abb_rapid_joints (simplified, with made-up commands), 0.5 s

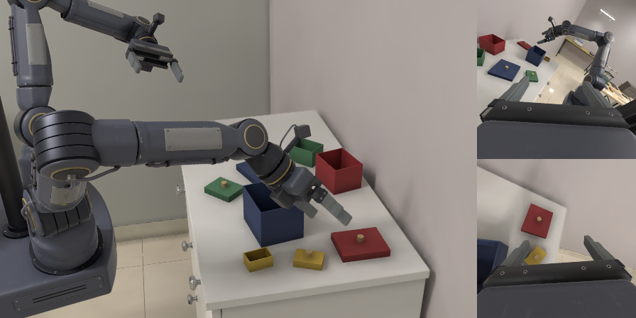R joints 79 25 74 99 103 -42 10, 532 -472 126, 63 -28 -73, 7 -91 41, 110. L joints 10 8 -5 106 54 89 86, 380 131 239, -2 -97 -23, -91 -8 40, 110. Torso joints 524. Base. Camera 50 -1260 757, 32 82 -48, 92 -38 -4
T_ROB_R: MoveAbsJ [78.5,25.4,74.1,98.8,102.7,-41.6,10.3], v10, fine, tool0;
T_ROB_R: g_MoveTo 110.0;
T_ROB_L: MoveAbsJ [9.9,8.1,-4.8,106.2,54.3,89.2,85.5], v10, fine, tool0;
T_ROB_L: g_MoveTo 110.0;
Set_torso [523.7];
Set_base [0.0,0.0,0.0];

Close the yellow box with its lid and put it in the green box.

T_ROB_R: MoveAbsJ [86.7,37.1,91.0,94.0,115.0,-57.6,1.7], v150, fine, tool0;
T_ROB_L: MoveAbsJ [9.9,8.1,-4.8,106.1,54.3,89.2,85.6], v10, fine, tool0;
Set_base [-0.2,-0.1,0.0];
